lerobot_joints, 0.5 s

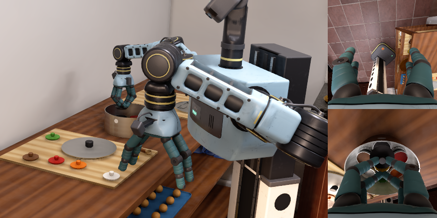R joints 79 110 -101 48 109 -82 103, 100 -763 880, -2 9 -100, -98 -20 0, 9, tips 19 -12 129, 19 13 130, -19 5 127, -19 -5 127. L joints 124 74 -97 107 -73 111 -15, 401 347 1108, -1 0 -100, 63 -78 0, 112, tips 19 66 131, 19 -66 131, -19 -66 131, -19 66 131. Torso joints 666. Base. Camera 765 1210 1536, -38 -87 -30, -92 38 6
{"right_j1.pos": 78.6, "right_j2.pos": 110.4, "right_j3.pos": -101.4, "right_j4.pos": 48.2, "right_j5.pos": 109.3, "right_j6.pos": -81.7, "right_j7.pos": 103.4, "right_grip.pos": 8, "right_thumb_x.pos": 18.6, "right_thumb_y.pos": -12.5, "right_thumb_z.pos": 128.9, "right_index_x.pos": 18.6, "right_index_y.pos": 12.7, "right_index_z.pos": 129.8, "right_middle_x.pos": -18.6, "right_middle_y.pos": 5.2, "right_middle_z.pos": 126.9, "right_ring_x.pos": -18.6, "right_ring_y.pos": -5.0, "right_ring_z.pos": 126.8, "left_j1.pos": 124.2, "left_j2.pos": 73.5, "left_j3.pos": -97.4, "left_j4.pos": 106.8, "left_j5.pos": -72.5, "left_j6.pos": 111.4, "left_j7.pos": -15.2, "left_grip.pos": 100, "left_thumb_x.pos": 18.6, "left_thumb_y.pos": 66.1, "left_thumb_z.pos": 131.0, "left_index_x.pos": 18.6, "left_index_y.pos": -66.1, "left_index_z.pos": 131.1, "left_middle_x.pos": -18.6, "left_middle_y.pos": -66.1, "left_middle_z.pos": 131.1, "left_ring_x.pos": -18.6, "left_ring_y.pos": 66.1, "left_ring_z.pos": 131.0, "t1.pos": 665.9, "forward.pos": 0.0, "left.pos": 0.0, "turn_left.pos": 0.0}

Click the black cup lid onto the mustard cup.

{"right_j1.pos": 84.4, "right_j2.pos": 101.5, "right_j3.pos": -119.1, "right_j4.pos": 34.9, "right_j5.pos": 120.8, "right_j6.pos": -79.9, "right_j7.pos": 96.5, "right_grip.pos": 0, "right_thumb_x.pos": 18.6, "right_thumb_y.pos": 6.6, "right_thumb_z.pos": 119.7, "right_index_x.pos": 18.6, "right_index_y.pos": -16.6, "right_index_z.pos": 112.3, "right_middle_x.pos": -18.6, "right_middle_y.pos": -15.7, "right_middle_z.pos": 114.1, "right_ring_x.pos": -18.6, "right_ring_y.pos": 15.8, "right_ring_z.pos": 114.0, "left_j1.pos": 124.1, "left_j2.pos": 73.5, "left_j3.pos": -97.4, "left_j4.pos": 106.8, "left_j5.pos": -72.5, "left_j6.pos": 111.4, "left_j7.pos": -15.2, "left_grip.pos": 100, "left_thumb_x.pos": 18.6, "left_thumb_y.pos": 66.1, "left_thumb_z.pos": 131.0, "left_index_x.pos": 18.6, "left_index_y.pos": -66.1, "left_index_z.pos": 131.1, "left_middle_x.pos": -18.6, "left_middle_y.pos": -66.1, "left_middle_z.pos": 131.1, "left_ring_x.pos": -18.6, "left_ring_y.pos": 66.1, "left_ring_z.pos": 131.0, "t1.pos": 665.9, "forward.pos": 0.0, "left.pos": 0.0, "turn_left.pos": 0.0}
